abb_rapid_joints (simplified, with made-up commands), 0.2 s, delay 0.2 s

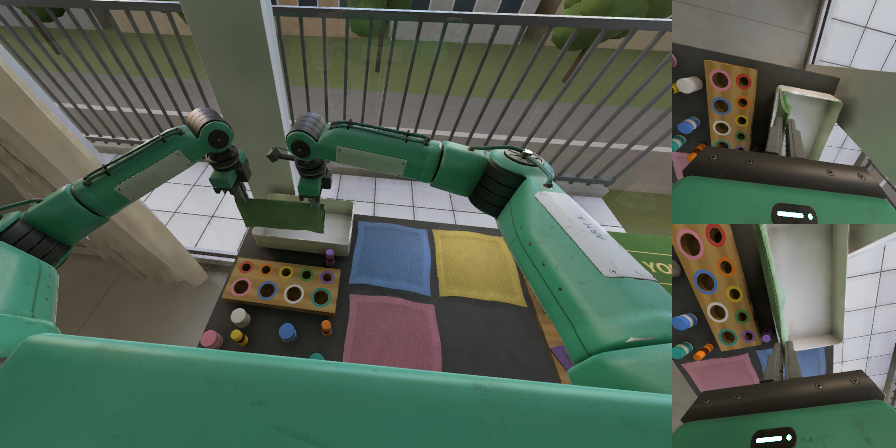R joints 80 4 -86 83 77 -92 -10, 572 101 231, 5 0 -100, 100 -3 5, 4. L joints 59 52 -57 105 72 -99 -46, 579 305 229, 4 -1 -100, 100 -3 4, 6. Torso joints 641. Base. Head 5 52. Camera 131 9 722, 61 5 -79, 9 -100 0
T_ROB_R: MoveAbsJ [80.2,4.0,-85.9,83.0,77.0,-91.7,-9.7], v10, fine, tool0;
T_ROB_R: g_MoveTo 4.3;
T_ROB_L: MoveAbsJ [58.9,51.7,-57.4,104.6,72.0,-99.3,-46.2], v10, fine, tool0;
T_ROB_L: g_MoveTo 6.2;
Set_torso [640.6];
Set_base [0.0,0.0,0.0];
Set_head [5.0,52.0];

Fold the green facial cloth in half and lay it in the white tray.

T_ROB_R: MoveAbsJ [81.4,4.7,-86.6,76.5,75.6,-88.9,-16.5], v200, fine, tool0;
T_ROB_R: g_MoveTo 2.2;
T_ROB_L: MoveAbsJ [61.7,45.2,-58.5,96.0,68.0,-97.6,-49.4], v200, fine, tool0;
T_ROB_L: g_MoveTo 7.4;
Set_base [0.0,0.1,0.0];
